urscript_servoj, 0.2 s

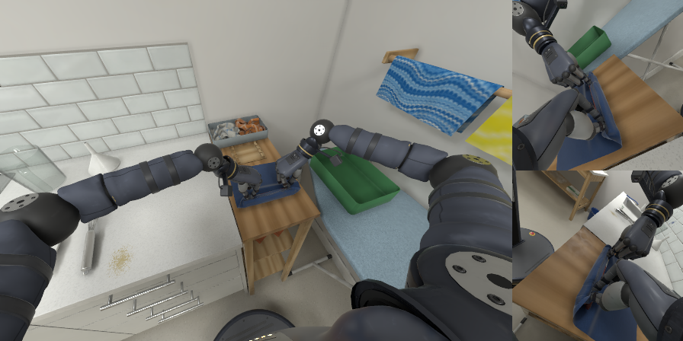R joints 64 64 -72 97 113 -69 -68, 473 -270 942, 0 0 -100, -3 100 0, 0, tips 14 39 124, 17 51 125, 7 45 63, -10 43 56, -22 42 51. L joints 79 10 -92 85 91 -50 -19, 477 -136 942, 0 0 -100, -1 100 0, 0, tips 15 -39 125, 17 -51 125, 6 -45 63, -10 -42 56, -22 -42 51. Torso joints 729. Base. Head -20 46. Camera 126 -28 1442, 66 -24 -72, -34 -94 0
servoj([1.1116, 1.1253, -1.2503, 1.6857, 1.9636, -1.2120, -1.1931]) # right
rq_move(255) # right
set_thumb([0.014, 0.039, 0.124]) # right
set_index([0.017, 0.051, 0.125]) # right
set_middle([0.007, 0.045, 0.063]) # right
set_ring([-0.010, 0.043, 0.056]) # right
set_little([-0.022, 0.042, 0.051]) # right
servoj([1.3791, 0.1728, -1.6007, 1.4751, 1.5807, -0.8698, -0.3270]) # left
rq_move(255) # left
set_thumb([0.015, -0.039, 0.125]) # left
set_index([0.017, -0.051, 0.125]) # left
set_middle([0.006, -0.045, 0.063]) # left
set_ring([-0.010, -0.042, 0.056]) # left
set_little([-0.022, -0.042, 0.051]) # left
set_torso([0.729])
set_base([0.000, 0.000, 0.0000])
set_head([-0.3503, 0.7975])

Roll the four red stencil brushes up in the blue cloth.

servoj([1.1128, 1.1163, -1.2501, 1.6716, 1.9616, -1.2160, -1.1976]) # right
rq_move(254) # right
set_thumb([0.019, 0.074, 0.107]) # right
set_index([0.024, 0.016, 0.104]) # right
set_little([-0.021, 0.041, 0.052]) # right
servoj([1.3751, 0.1696, -1.5987, 1.4619, 1.5844, -0.8707, -0.3395]) # left
rq_move(254) # left
set_thumb([0.019, -0.075, 0.106]) # left
set_index([0.024, -0.018, 0.105]) # left
set_middle([0.006, -0.044, 0.063]) # left
set_little([-0.021, -0.042, 0.051]) # left
set_base([0.000, 0.000, 0.0002])
